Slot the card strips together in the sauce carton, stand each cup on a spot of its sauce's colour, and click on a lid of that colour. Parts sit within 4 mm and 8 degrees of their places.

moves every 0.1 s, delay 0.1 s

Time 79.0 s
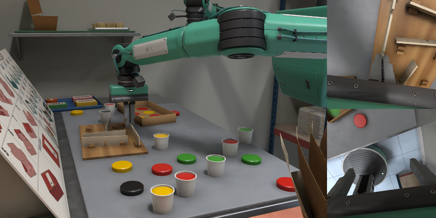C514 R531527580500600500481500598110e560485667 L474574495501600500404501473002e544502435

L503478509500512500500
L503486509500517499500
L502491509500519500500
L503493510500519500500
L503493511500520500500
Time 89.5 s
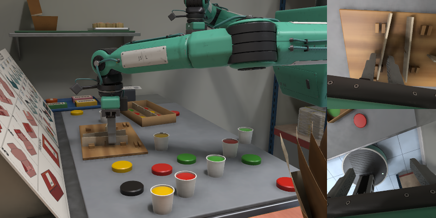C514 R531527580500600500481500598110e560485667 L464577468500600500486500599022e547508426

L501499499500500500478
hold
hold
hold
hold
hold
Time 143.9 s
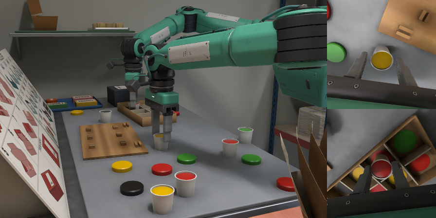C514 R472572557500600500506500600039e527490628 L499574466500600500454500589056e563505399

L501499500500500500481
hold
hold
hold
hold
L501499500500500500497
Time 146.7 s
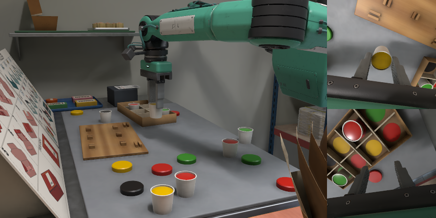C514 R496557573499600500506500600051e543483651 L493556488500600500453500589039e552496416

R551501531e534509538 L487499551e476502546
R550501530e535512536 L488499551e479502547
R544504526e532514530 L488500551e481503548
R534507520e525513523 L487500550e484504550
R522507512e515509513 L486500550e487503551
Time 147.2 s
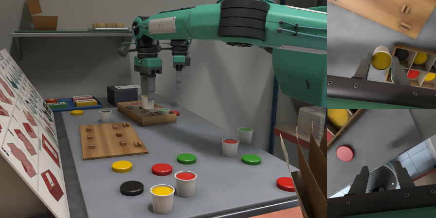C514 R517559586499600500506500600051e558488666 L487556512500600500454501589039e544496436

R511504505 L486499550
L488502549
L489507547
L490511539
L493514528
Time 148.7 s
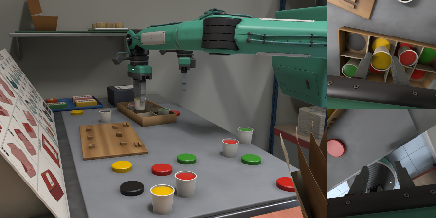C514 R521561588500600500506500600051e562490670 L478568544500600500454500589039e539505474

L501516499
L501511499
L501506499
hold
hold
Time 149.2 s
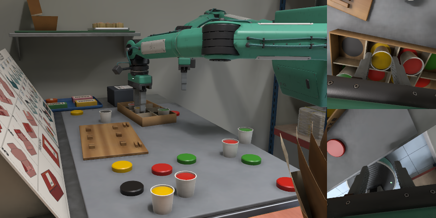C514 R521561588500600500506500600051e562490670 L478573544500600500454500589039e539508474

L501500499500500500512
hold
hold
hold
L502497499
L501491499
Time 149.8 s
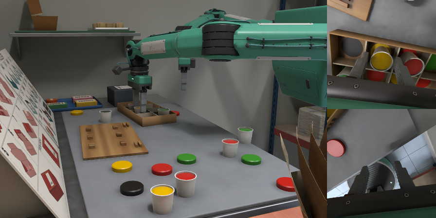C514 R521561588500600500506500600051e562490670 L478574544500600500454500589051e539508474

R501498497500500500505 L502483497500500500505
R503499486 L504475487
R506499471 L507472474
R508499457 L511478458
R510499449e464482463 L514487447e503489444
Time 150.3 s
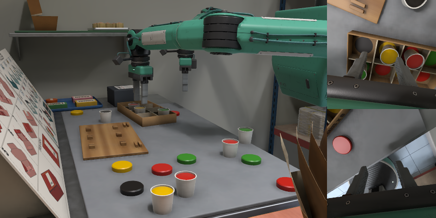C514 R522561580500600500506500600056e558488666 L480564537500600500454500589056e539504467

R511500446e463482457 L515495442e506493441
R511499445e463484453 L515498442e511496444
R511499445e466488450 L516500443e512499445
R511499445499500500500e469490448 L515500443e515499447
R510499445e472492447 L515499442e519500450
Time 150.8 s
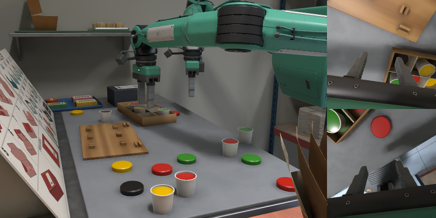C514 R527561550500600501506499600056e535478638 L487562505500600500454500589056e545499431

R510499445e475493445 L515499442e521500452
R511500445e478495444 L516499442e524500454
R511500445e481497443 L515499442500500500500e526500456
R511500445e485499443 L515499442e527501457
R511499446e488501444 L515499443e529502461
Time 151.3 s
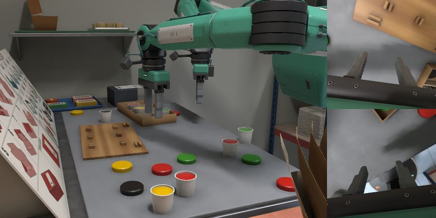C514 R532561524500600501506499600056e526475614 L494562478500600500454500589056e555499411

R511499446e492502445 L515499443e529502463
R510500447e495503446 L515499444e531502466
R510500447 L515499444e531504469
R510499447 L515499444e531503472
R510499447 L515499444e532503474
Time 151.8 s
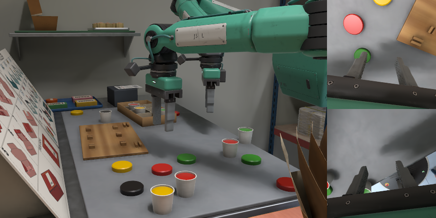C514 R536561496501600501506499600056e522475585 L501562448500600500454499589056e572500391

R511500447 L515499444e533502476
R511500447 L515499444
R510500448499500501500 L515499444
R509502450 L514501445
R509504453 L513505449
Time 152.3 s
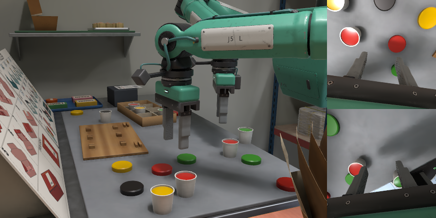C514 R542562465500600501506499600056e527481553 L508562415500600500454499589056e593502376

R508508462 L511510459e518505491
R506510473 L508512472e513504494
R503507487 L504507487e504503498
L502502496e500500500
Le497501501
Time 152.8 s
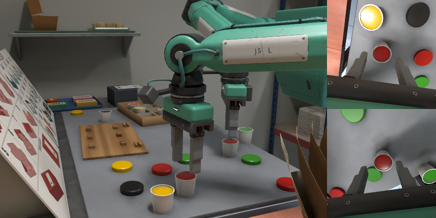C514 R544566452500600500506500600056e531485541 L511567401500600500454500589056e600503373

hold
hold
hold
hold
R500499502 L501498502
L500498503
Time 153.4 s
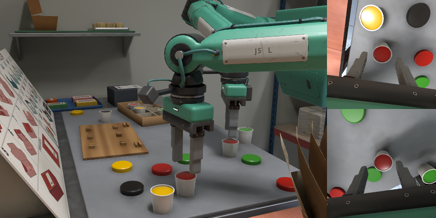C514 R544565452500600500506500600056e530485541 L511567401500600500454500589056e600504373

hold
R501499502
hold
hold
R502507502 L501506501
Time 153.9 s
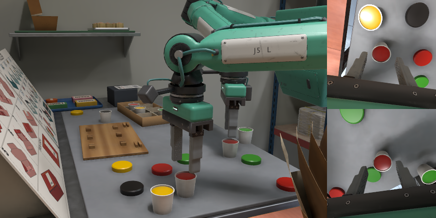C514 R544565453500600500506500600056e530485542 L511567402500600500454500589056e600504373

R502514503 L501513501
R502516502 L501515501
R501513501 L501512501
R501509501 L501508501
R501505502 L501505501
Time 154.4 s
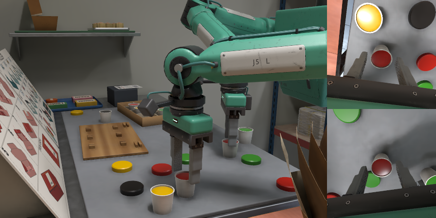C514 R544572453500600500506500600056e530489541 L511574402500600500454500589056e599506373

R501502501 L501502501
hold
hold
R500499501500500500481 L500498501500500500481
hold
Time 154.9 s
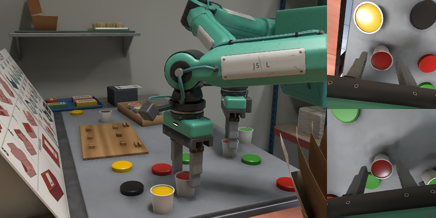C514 R544573453500600500506500600048e530489541 L511574402500600500454500589050e599506373

hold
L501499501
hold
R501499502500500500497 L501499501500500500497
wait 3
R501492501 L501492501
R501483501 L501483502
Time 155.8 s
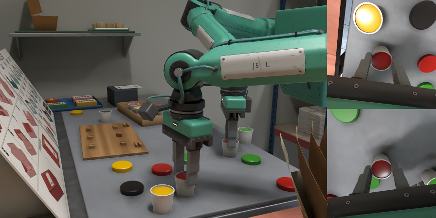C514 R544573453500600500506500600039e530489541 L511574402500600500454500589039e599506373

R501470504 L500469507e497487502
R502461509e501478510 L500460515
R504459520e498474520 L497460530
R506463533e495473530 L495469544
R508476545 L493483553
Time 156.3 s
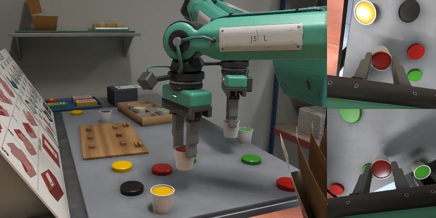C514 R545557459500600500506500600039e529477550 L510559410500600500454500589039e595499375

R509487552 L492492557
R510496554 L493499558
R510498555 L493499559
R510499555e494492546 L493499559e465495523
R510500555e496492546 L493499559e466494526
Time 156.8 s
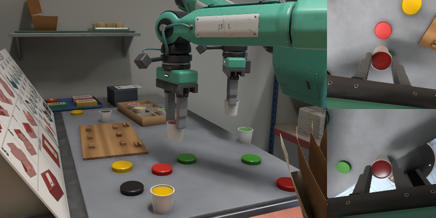C514 R550552485500600500506500600039e525470573 L507556439500600500454500589039e580497385

R511500556e498494547 L493499559e465496528
R511500556e499496549 L493498559e466498531
R510499555e501497550 L493499558e466498533
R510500555e504499551 L493499558e466499535
R510502553e506501550 L493499558e467499538
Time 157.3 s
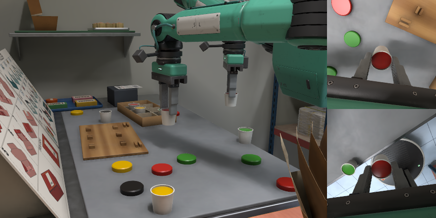C514 R555552513500600500506500600039e526467599 L503556470500600500454500589039e563495401

R510505549e506505547 L493499559e469500540
R508508539e505507538 L493499558e470500542
R506510529e503508527 L493499558e473500546
R503507515e501506515 L493499557e475500546
Re500503505 L493499557e477501548
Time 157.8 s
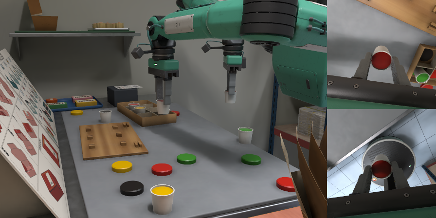C514 R559556534500600500506500600039e529470616 L499556500500600500454500589039e549494424

L494499557e480502551
L494498558e483504552
L494498558e486503554
L493500557e489505555
L493503555e492505556
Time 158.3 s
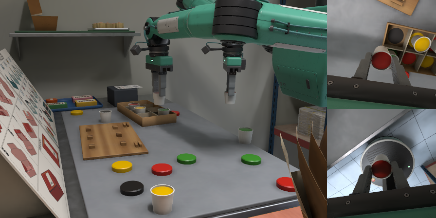C514 R559556534500600500506500600039e528470616 L496556527501600500454500589039e542495446

L494508551
L496513540
L497516526
L499511511
hold
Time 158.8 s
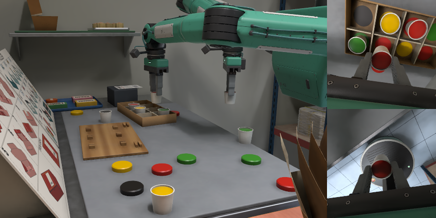C514 R559556535500600500506500600039e528470615 L493562551501600500454500589039e539500471

L501499499
hold
hold
hold
L502499498
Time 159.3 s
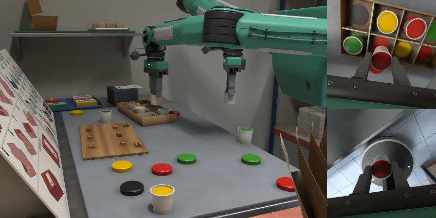C514 R559556534500600500506500600039e529470615 L493562552500600500454500589039e539500471

R502500498 L502499497
hold
hold
hold
L501510500
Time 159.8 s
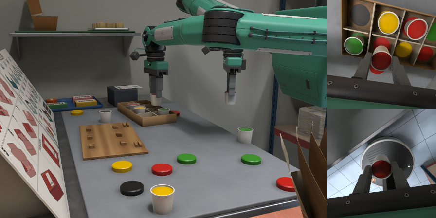C514 R559556534500600500506500600039e528470615 L493562551500600500454500589039e539500470

L501520499
L501524499
L501519499e500509501
L502514499
L501508499
